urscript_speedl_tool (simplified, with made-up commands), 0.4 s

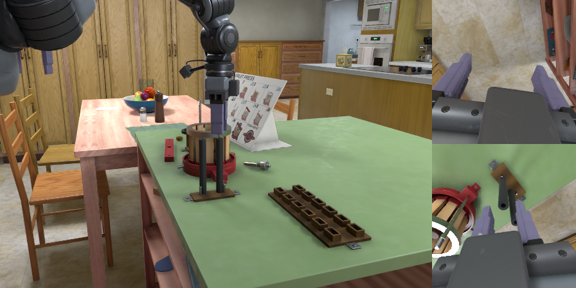R 7 203 888, 0 100 -1, -21 -1 -98, 35. L -545 82 1132, 0 100 0, 98 0 -20, 94. Base. Camera 380, 0 27 96, 100 0 0

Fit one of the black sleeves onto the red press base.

right: speedl(in_tool([0.001, -0.001, 0.074, 0.00, 0.00, 0.00]), a=5)
right: rq_move(159)
left: speedl(in_tool([0.000, 0.000, 0.000, 0.00, 0.00, 0.00]), a=5)
left: rq_move(0)
set_base([0.000, 0.000, 0.000])
